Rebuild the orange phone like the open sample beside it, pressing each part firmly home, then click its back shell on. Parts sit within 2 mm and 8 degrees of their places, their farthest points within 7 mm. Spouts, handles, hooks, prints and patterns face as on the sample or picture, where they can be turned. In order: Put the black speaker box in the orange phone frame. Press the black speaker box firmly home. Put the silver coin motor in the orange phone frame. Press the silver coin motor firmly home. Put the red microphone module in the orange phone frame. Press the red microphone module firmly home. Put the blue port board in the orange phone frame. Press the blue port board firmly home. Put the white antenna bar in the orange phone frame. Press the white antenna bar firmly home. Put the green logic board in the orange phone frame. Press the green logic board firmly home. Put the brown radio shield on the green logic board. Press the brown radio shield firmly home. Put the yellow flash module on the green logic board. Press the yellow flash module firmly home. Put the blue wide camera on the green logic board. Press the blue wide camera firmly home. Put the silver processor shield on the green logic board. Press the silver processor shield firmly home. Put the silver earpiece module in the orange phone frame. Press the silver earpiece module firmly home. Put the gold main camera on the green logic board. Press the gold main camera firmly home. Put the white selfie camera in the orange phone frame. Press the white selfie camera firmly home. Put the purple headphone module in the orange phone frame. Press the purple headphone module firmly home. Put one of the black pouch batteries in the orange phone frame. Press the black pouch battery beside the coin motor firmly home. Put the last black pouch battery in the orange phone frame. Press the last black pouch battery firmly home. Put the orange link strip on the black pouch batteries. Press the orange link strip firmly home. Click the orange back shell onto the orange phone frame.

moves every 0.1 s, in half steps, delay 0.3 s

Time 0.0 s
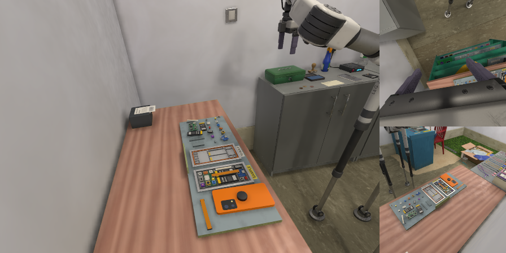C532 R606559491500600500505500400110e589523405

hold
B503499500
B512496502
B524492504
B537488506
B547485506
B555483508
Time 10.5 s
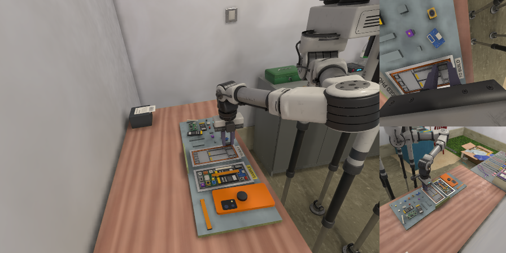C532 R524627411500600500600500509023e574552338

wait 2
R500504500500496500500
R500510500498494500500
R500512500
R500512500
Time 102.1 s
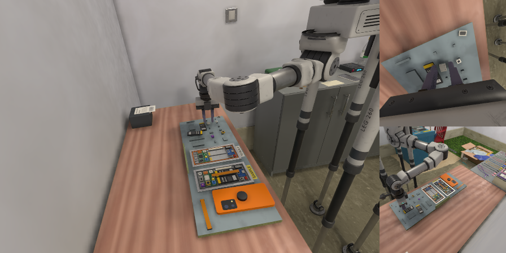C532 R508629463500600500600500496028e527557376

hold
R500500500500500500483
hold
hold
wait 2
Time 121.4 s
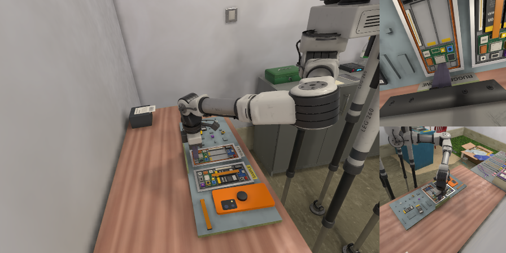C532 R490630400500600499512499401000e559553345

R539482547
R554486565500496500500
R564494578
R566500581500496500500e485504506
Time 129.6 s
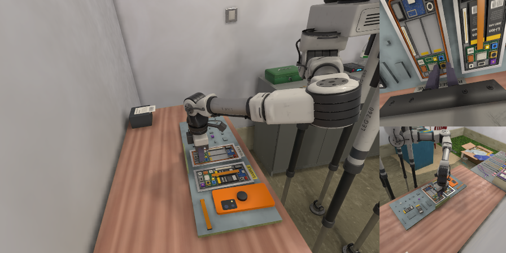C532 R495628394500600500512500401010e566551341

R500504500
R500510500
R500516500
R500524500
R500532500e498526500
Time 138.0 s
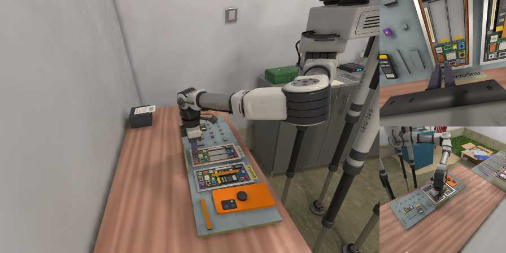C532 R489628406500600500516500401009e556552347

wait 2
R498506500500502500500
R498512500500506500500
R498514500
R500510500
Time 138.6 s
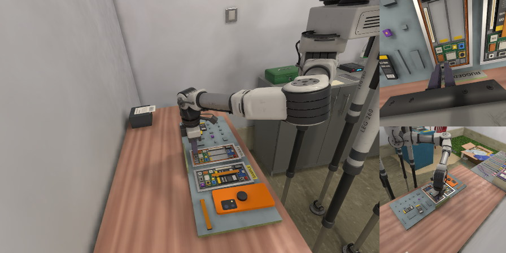C532 R489628406500600500515500401009e556552347

R500508500
R500508500500500500505
hold
hold
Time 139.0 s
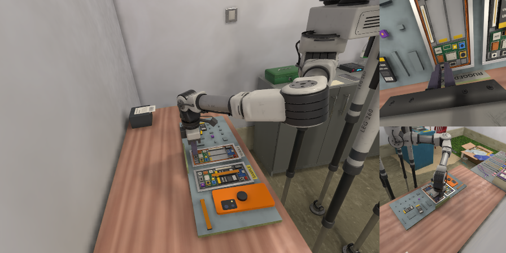C532 R489630406500600500512500401009e555553347

hold
hold
hold
R500494500
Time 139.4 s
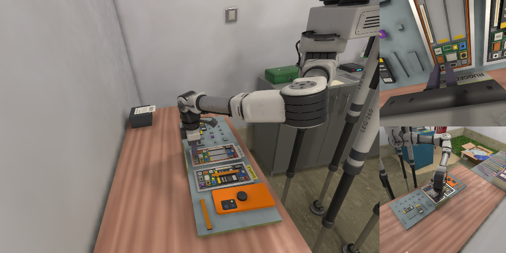C532 R489631406500600500512500401014e555554347

R500488500
R500488500
hold
R500498500
R500498500500500500486
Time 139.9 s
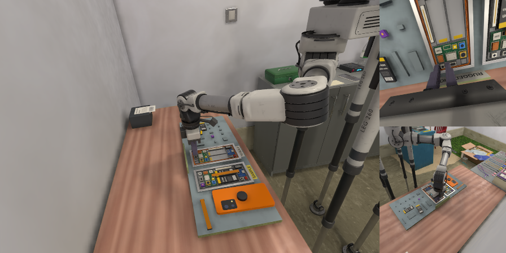C532 R489629406500600500512500401014e555553347

hold
R500500500
hold
hold
hold
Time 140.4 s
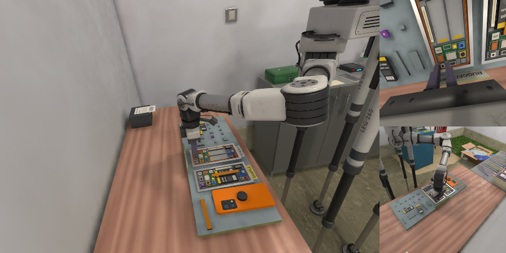C532 R489629406500600500512500401014e555553347

hold
R500506500
R500514500
R500524500
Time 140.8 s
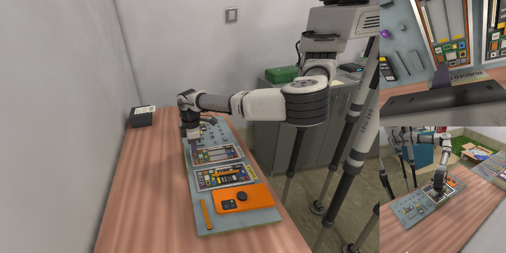C532 R489629406500600500512500401000e555553347

R500528500
R500536500
R500542500
R500544500500500498500
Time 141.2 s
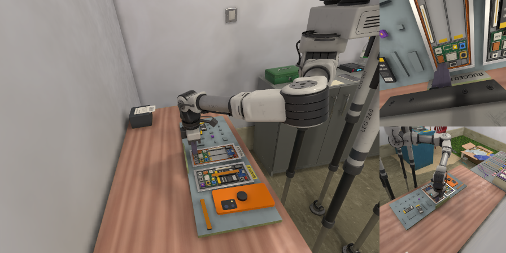C532 R489630406500600500512500401000e555553347

hold
hold
R500522500
R500500500500500498524
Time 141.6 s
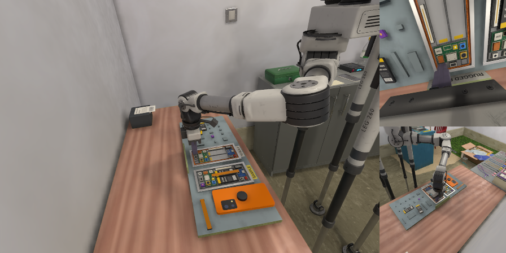C532 R489630406499600500512500401000e555554347

R500494500
R503490506
R517482520500498500500e502498498
R530478538500496500500
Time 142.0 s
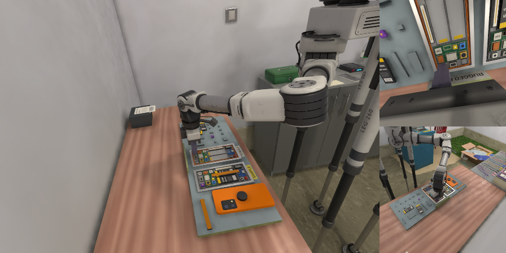C532 R489630406500600499512499401000e555553347

R543482556500492500500
R555490571500490500500
R560494578502490500500
R560498578502490500500
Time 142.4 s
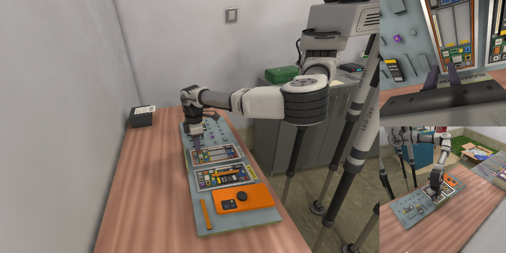C532 R492627410500600499513499401024e555552347

R552502567500492500500
R542504554500494500500
R527504532
R512504516
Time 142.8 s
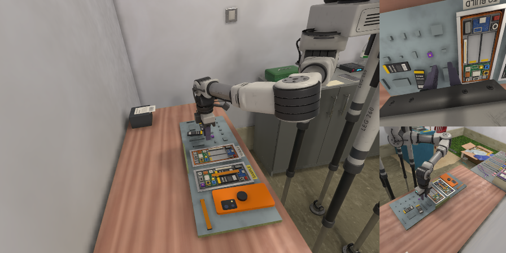C532 R505625427500600500521500402024e552551349

hold
hold
hold
hold
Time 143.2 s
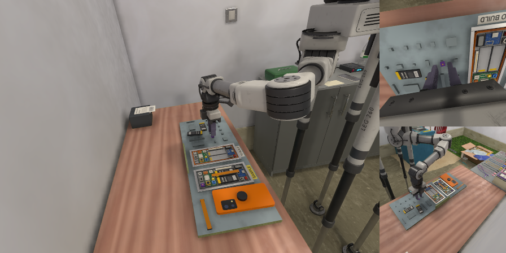C532 R510626433500600500523500403024e548551352

hold
R500506500500496500500
R500512500500494500500
R500516500
R500514498
R500510500
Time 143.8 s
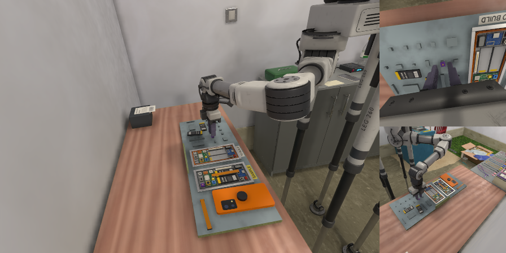C532 R510627433500600500524500403024e548552352

R500508500
hold
hold
hold
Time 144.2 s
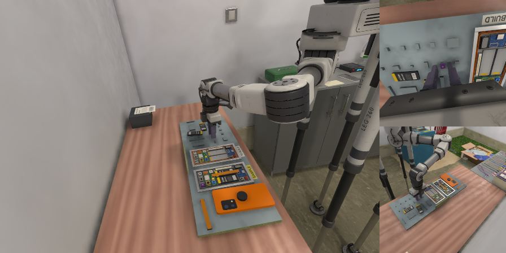C532 R510629433500600500525500403024e548553352

R500500500500500500485
hold
hold
hold
hold
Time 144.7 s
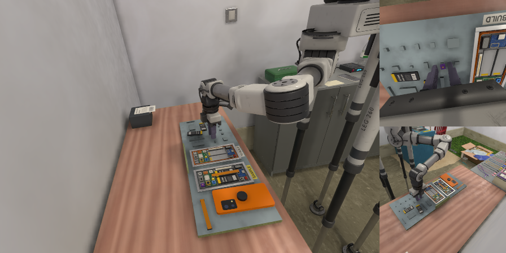C532 R510630433500600500525500403023e548553352

hold
R500500500500500500497
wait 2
R500496500
R500492498
R499484494
R496480486
R485482468500502500500
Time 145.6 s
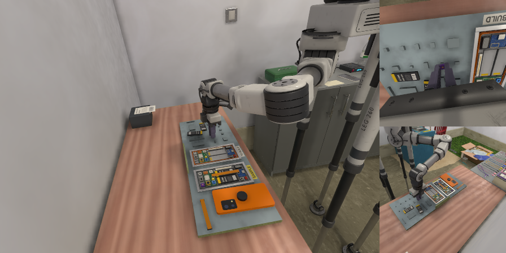C532 R510630433500600500525500403011e548553352

R472488445500504500500
R465494426500506500500
R459498415500506500500
R459500411500506500500
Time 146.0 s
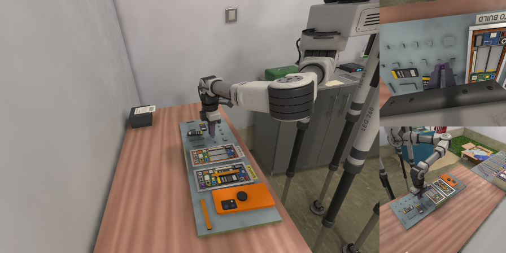C532 R508626429500600500525500403011e550551350

R457500409500506500500e534506481
R459500411500508500500e530508484
R459502415498508500500
R468506432
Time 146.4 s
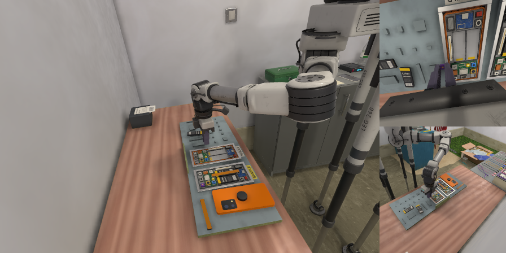C532 R500625413500600500521500402011e558550345

R477510451500502500500
R488510473500502500500
R494508489
hold
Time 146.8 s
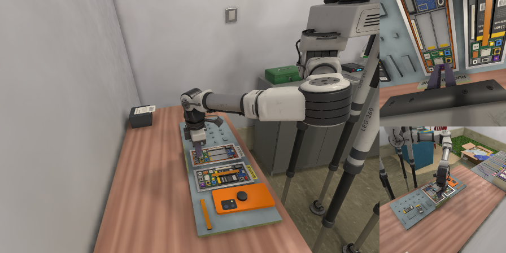C532 R492626397500600500516500401011e563551342

hold
R500500500
hold
hold
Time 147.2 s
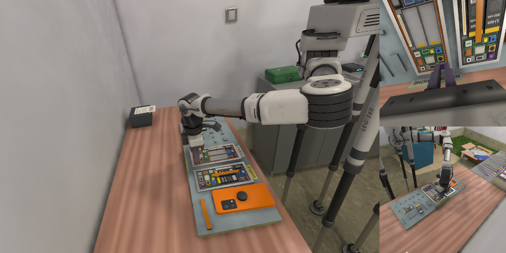C532 R491627393500600500515500401011e564552342

R498506500500504500500
R498512500500506500500
R498514500
R500510500
R500508500
R500508500500500500505
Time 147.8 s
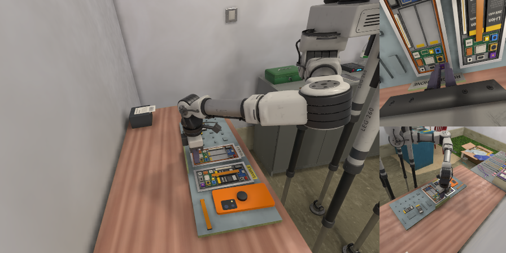C532 R490629393500600500513500401011e563552342

hold
hold
hold
hold
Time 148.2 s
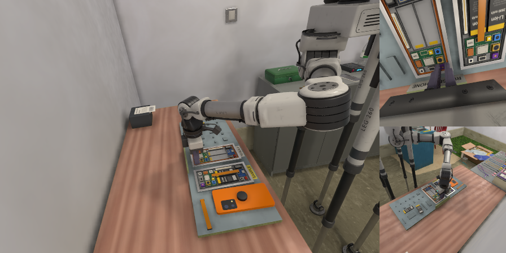C532 R490630393500600500513500401011e563553342

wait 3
R500494500
R500488500
R500488500
R502494500
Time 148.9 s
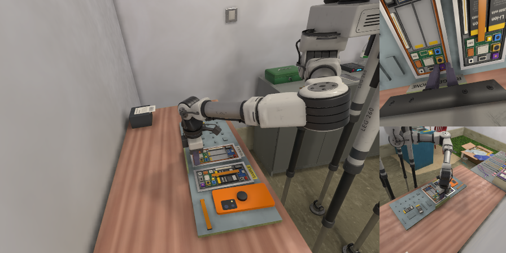C532 R490631393500600500513500401016e563553342

hold
hold
R500500500500500500484
hold
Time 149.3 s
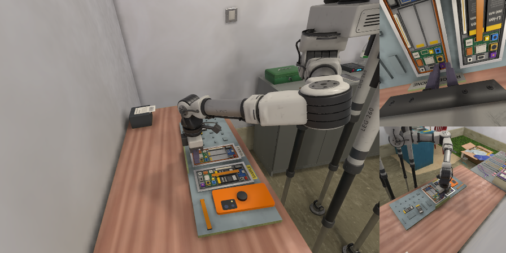C532 R490629393500600500513500401016e563552342

hold
hold
hold
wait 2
R500506500
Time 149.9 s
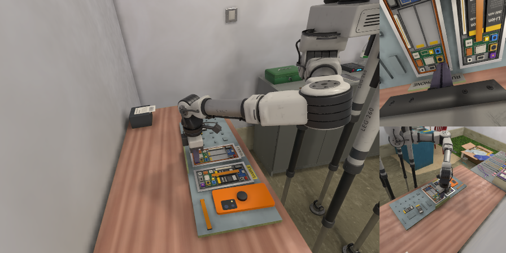C532 R490629393500600500513500401000e564552342

R500514500
R500522500
R500528500
R500536500
R500544500
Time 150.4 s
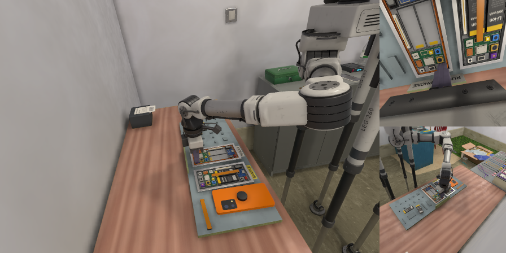C532 R490630393500600500513500401000e563553342

hold
R496506499500500500510
R496506499500500498505
R496506499500500500500
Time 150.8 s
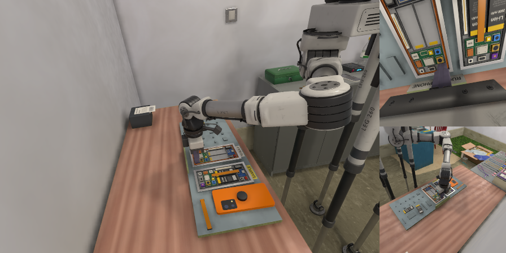C532 R490630393499600499513500401000e563553342

hold
hold
R500506502
hold
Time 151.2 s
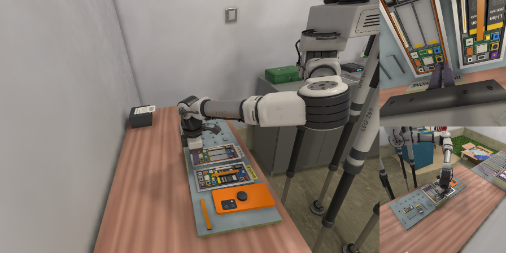C532 R490630393500600499513499401010e563553342

hold
R500500500
R500492500500500500539
R500490500
R500488502
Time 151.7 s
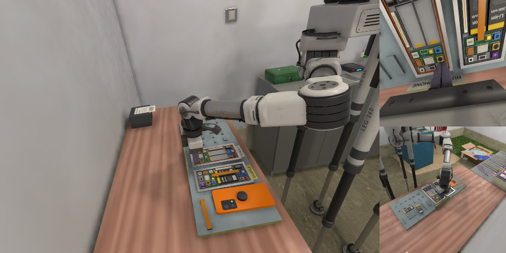C532 R490630393499600500513500401001e563553342

R500488516
R499486533500502500500
R498488559500506500500
R499492579500508500500
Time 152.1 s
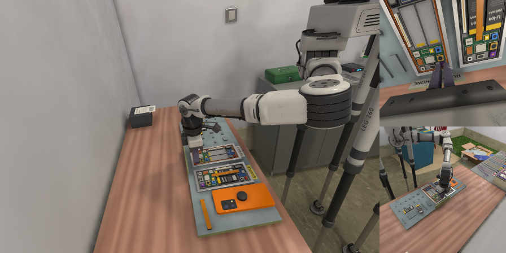C532 R490628393499600500513500401014e563552342

R500496597500508498500
R499498601500506498500
R497500606500508500500
R497500604500508500500
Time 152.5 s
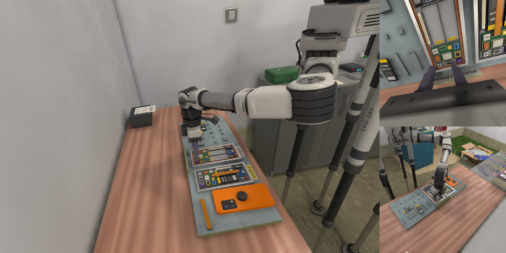C532 R490626406499600500509500400040e558551345

R499502601502508500500
R499502593502506500500e447514550
R499502575502506500500
R500504553500504500500
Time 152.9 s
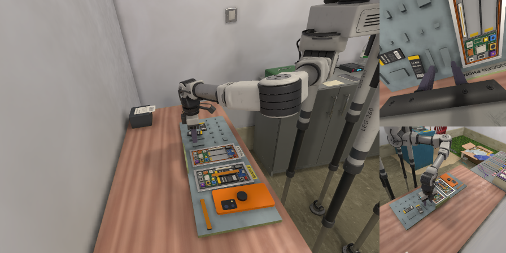C532 R490626428500600499504499400040e545551355

R500504528
hold
R500502502
hold
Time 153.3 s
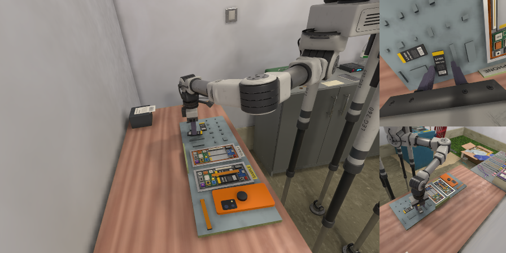C532 R490626442500600500500500400040e536553364

R500500500
hold
hold
hold
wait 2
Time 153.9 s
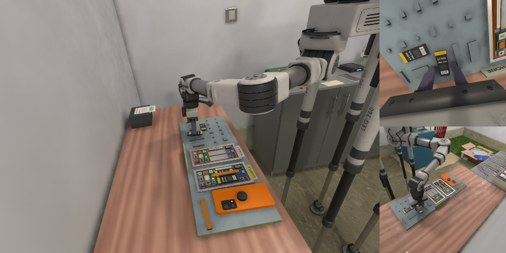C532 R490627442500600500500500400040e535553365

R500504500
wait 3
R500504500500504500500
R500508500500508500500
R500510500
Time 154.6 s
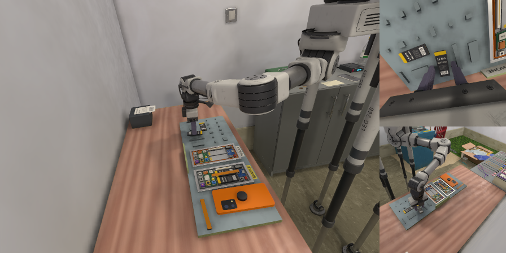C532 R490627442500600500500500400040e535553365

R500512500
R500510500
R500508500
R500504500
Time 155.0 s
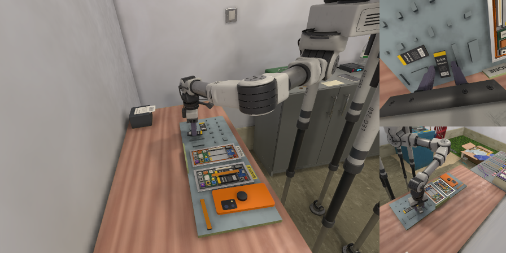C532 R490629442500600500496500400040e535554365

hold
hold
R500500500500500500484
hold
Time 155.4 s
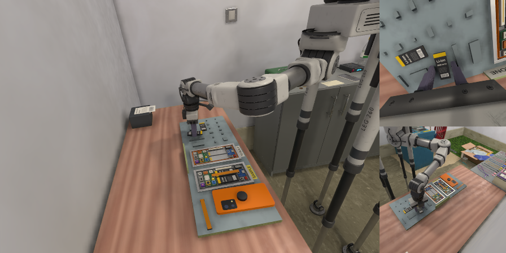C532 R490630442500600500497500400040e535555365

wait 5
R500500500500500500496
hold
hold
R500496500
R500492500
R500486500
R502482498500498500500
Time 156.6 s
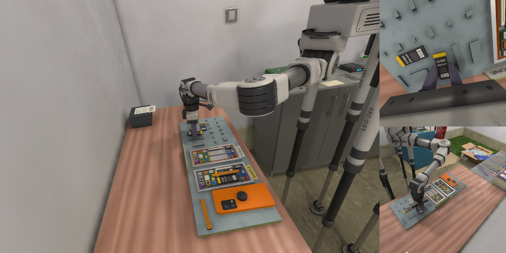C532 R490630442500600500497500400027e535555365

R501482496500492500500
R503488493500486500500
R506494489500476500500
R510498482500464500500
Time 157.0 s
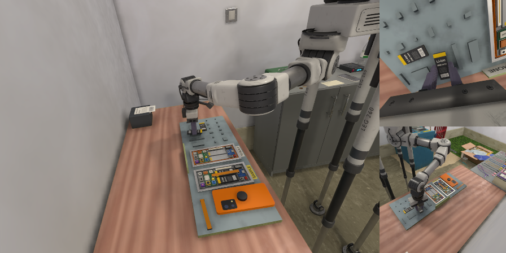C532 R490628442500600500497500400027e535553365

R513498476500450500500
R516500471500440500500
R517500465500430500500
R519500463500422500500
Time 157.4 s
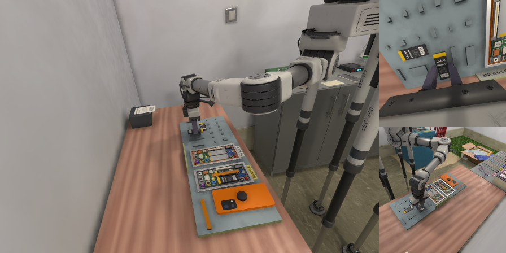C532 R491626440500600500513500401027e537552363

R520500459500414498500
R522500458500410498500e538504466
R524500458500408500500
R522500458500410500500
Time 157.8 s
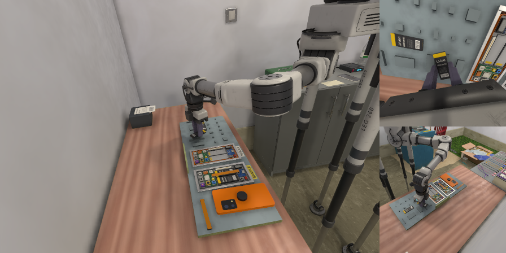C532 R494626433500600500558500418027e542551357

R522498456500410500500
R522500456500408500500
R522500456500408500500
R522500458500410500500e542502472
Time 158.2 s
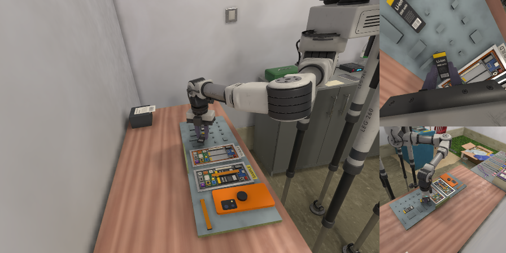C532 R498626426500600500592500461027e550551351

R522500458500410498500e543504474
R522500458500408500500e543502476
R522502456498408500500e545500477
R522500458498410500500
